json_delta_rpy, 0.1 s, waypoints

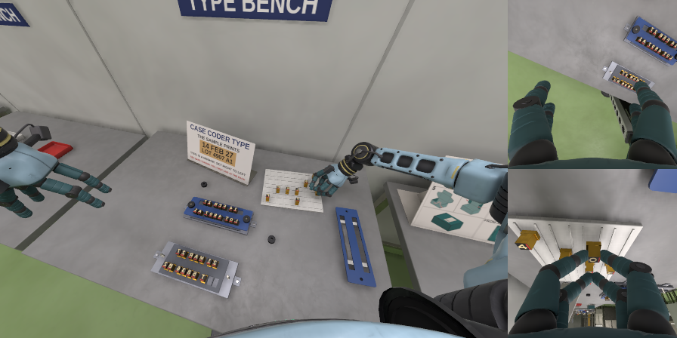R 485 -326 63, 11 47 -88, -97 23 0, 10, tips 19 -11 130, 19 16 131, -19 5 130, -19 -6 130. L 383 340 317, 0 0 -100, 0 -100 0, 112, tips 19 66 131, 19 -66 131, -19 -66 131, -19 66 131. Base. Camera 132 -14 620, 66 -11 -74, -17 -99 0

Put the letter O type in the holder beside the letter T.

{"right": {"position": {"x": -14.8, "y": 27.3, "z": 27.8}, "rotation": {"roll": 0.3, "pitch": -0.1, "yaw": -0.4}, "grip": 0.00, "thumb": {"thumb_x": 0.0, "thumb_y": 13.7, "thumb_z": -5.8}, "index": {"index_x": 0.0, "index_y": -23.2, "index_z": -10.9}, "middle": {"middle_x": 0.0, "middle_y": -19.4, "middle_z": -11.8}, "ring": {"ring_x": 0.0, "ring_y": 19.3, "ring_z": -11.6}}, "left": {"position": {"x": -0.2, "y": 0.1, "z": 0.1}, "rotation": {"roll": 0.0, "pitch": -0.1, "yaw": 0.0}}, "base": {"forward": 0.3, "left": -0.7, "turn_left": 0.1}}
